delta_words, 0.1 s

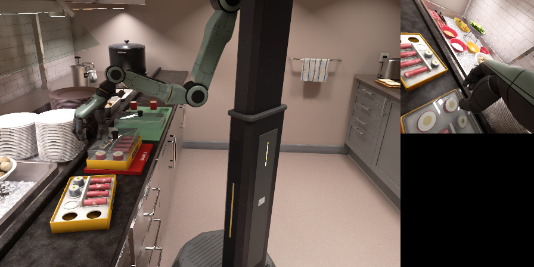R -413 480 1135, 4 100 -3, -86 2 -52, 36, tips 19 29 149, 31 83 150, 8 84 150, -13 48 79. Base. Camera 1510, 1 37 93, 100 -2 0

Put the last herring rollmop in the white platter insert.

R left 2 up 2 away 67 cw 10 tipright 1 open 1t500500500i500500500m500500500r500500500 B500500500
